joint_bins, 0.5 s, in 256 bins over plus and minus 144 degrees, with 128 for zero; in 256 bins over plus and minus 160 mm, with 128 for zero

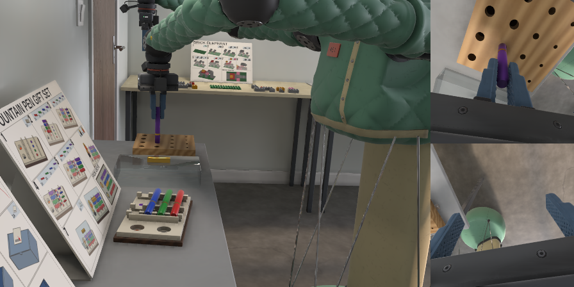R joints 128 93 -113 116 -86 103 -137, 551 -633 305, 0 0 -100, -34 -94 0, 110. L joints 97 6 -104 100 95 -76 -5, 637 -224 136, -1 1 -100, -99 12 1, 14. Torso joints 642. Camera 1089 1123 422, -42 -87 -25, -91 42 5

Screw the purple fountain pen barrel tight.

128 128 128 128 128 128 128 255 128 128 128 128 128 128 128 75 128
